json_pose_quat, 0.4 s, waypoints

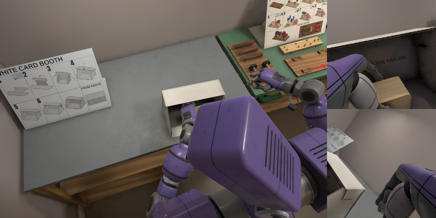R 461 -296 202, 49 26 -83, 73 39 56, 0, tips 21 44 80, 17 48 125, 6 44 74, -10 40 66. L 504 -75 45, 27 -47 -84, -94 6 -34, 44, tips 15 -13 124, 21 -72 125, 3 -72 125, -12 -72 122. Base. Camera 97 249 960, 46 -18 -87, -40 -92 -1
{"right": {"position": [0.461, -0.296, 0.202], "rotation": [0.150, 0.493, 0.820, 0.250], "gripper": 0.000, "thumb": [0.021, 0.044, 0.080], "index": [0.017, 0.048, 0.125], "middle": [0.006, 0.044, 0.074], "ring": [-0.010, 0.040, 0.066]}, "left": {"position": [0.504, -0.075, 0.045], "rotation": [0.055, 0.627, -0.726, 0.279], "gripper": 0.044, "thumb": [0.015, -0.013, 0.124], "index": [0.021, -0.072, 0.125], "middle": [0.003, -0.072, 0.125], "ring": [-0.012, -0.072, 0.122]}, "base": [0.000, 0.000, 0.000]}

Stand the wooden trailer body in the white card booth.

{"left": {"position": [0.504, -0.075, 0.044], "rotation": [0.054, 0.626, -0.726, 0.280], "gripper": 0.049, "thumb": [0.016, -0.010, 0.124], "index": [0.021, -0.075, 0.126], "middle": [0.003, -0.074, 0.126], "ring": [-0.013, -0.076, 0.122]}}
